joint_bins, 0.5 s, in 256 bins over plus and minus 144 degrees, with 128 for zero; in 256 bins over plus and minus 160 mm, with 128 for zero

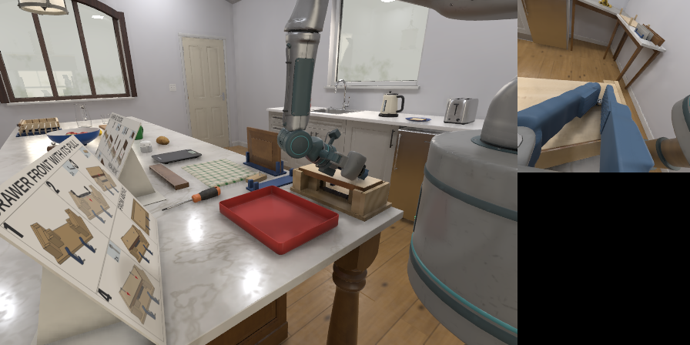R joints -8 63 112 -58 65 -8, 395 -139 108, -33 -82 -46, -94 34 7, 7. Torso joints 423. Base. Camera -5 560 374, 75 -58 -33, -62 -78 -2

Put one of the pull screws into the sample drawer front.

128 127 128 128 128 128 63 128 128 128 128
